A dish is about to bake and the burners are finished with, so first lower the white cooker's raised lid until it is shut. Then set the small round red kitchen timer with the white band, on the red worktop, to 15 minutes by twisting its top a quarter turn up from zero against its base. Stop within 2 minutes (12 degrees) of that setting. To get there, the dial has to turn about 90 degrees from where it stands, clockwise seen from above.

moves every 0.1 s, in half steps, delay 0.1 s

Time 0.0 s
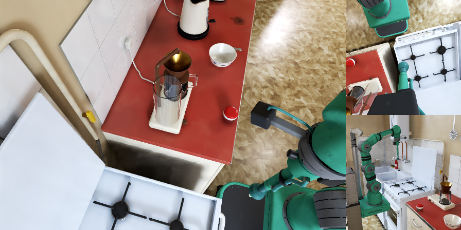C561 R548621275494600498466496406040e643577271

hold
R490500504501496504500
R474500510504490510500
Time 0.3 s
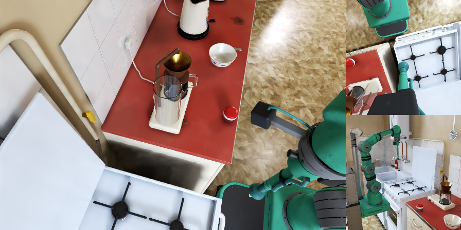C561 R548621275494600498467496406040e643577271

R462498515505484514500
R452498519506478519500
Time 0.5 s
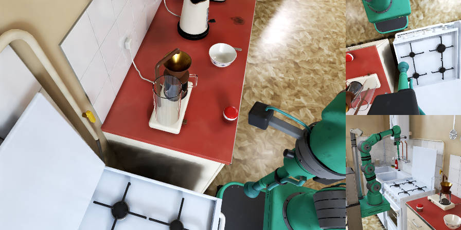C561 R543621277488599499474496404040e643577271

R447500522509476522500
R444500521510476523500
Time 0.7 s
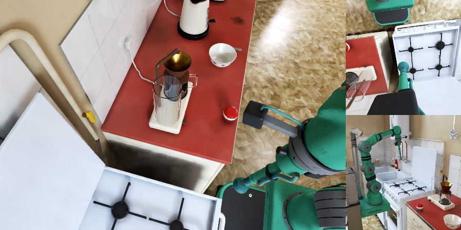C561 R539621279482598501481497402040e643577271

R441500521512476525500
R439500523512474525500
